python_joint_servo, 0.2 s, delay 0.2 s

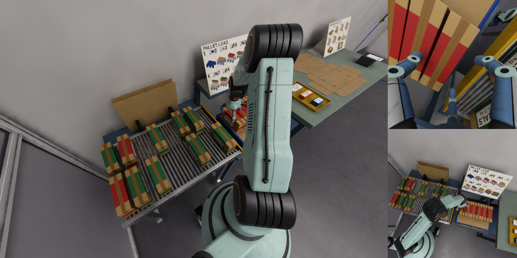R joints 36 41 100 -6 31 -120, 407 -343 82, 0 -14 -99, 0 99 -14, 103, tips 0 -69 146, 47 28 147, -47 28 147. Torso joints 306. Base. Head -31 55. Camera 32 171 748, 49 -30 -82, -52 -85 0
arm.servo_j([0.629, 0.708, 1.739, -0.110, 0.541, -2.099])
arm.gripper.move(0.103)
arm.move_thumb(0.000, -0.069, 0.146)
arm.move_index(0.047, 0.028, 0.147)
arm.move_middle(-0.047, 0.028, 0.147)
torso.move(0.306)
base.move(0.000, 0.000, 0.000)
head.move(-0.547, 0.959)

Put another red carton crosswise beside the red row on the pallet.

arm.servo_j([0.488, 0.562, 1.849, -0.105, 0.597, -1.958])
arm.gripper.move(0.095)
arm.move_thumb(0.000, -0.056, 0.147)
arm.move_index(0.048, 0.028, 0.146)
arm.move_middle(-0.048, 0.028, 0.147)
